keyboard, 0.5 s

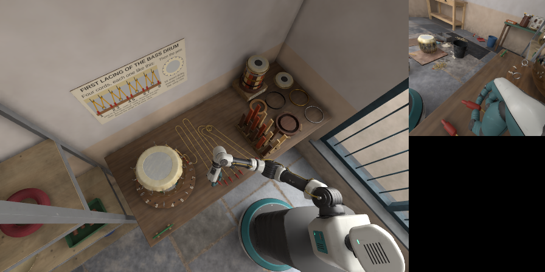R 131 1353 242, 30 92 -24, -64 0 -77, 2, tips 18 34 106, 18 58 108, 6 44 63, -10 43 56, -22 42 51. Base. Camera 1405, 3 92 38, 100 -3 0

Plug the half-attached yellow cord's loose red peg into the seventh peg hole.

> a36 r1 w41 i4 e19 j6 x2 thumb -1 3 -2 index 0 -3 -2
